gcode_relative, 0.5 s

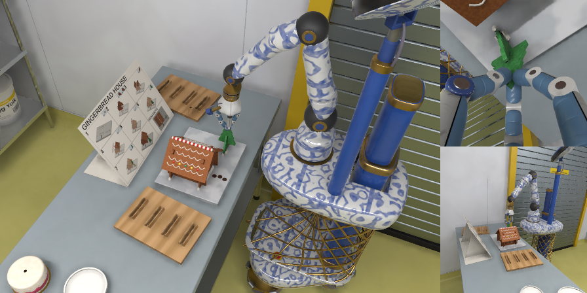R 389 20 148, 6 0 -100, 42 -91 2, 3, tips 0 -11 147, 7 4 146, -8 5 147. Base. Camera 4 1110 1313, 24 -62 -74, -93 -38 3

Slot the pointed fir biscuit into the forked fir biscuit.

G91 G1 X-0.1 Y0.6 Z-12.3 A0.0 B0.0 C0.0 S0.0
M100 (thumb) -1.0 1.0 -0.1
M100 (index) 1.1 -0.1 1.0
